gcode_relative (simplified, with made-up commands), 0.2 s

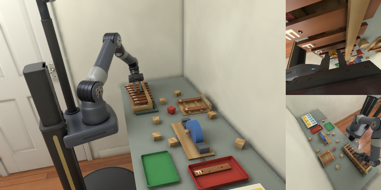R 420 259 85, -13 -64 -76, 98 -20 0, 26. Base. Camera -17 -1040 737, 30 84 -45, 92 -38 -9

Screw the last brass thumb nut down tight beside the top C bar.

G91 G1 X-0.2 Y-1.7 Z2.3 A7.2 B-1.6 C0.0 S20.3
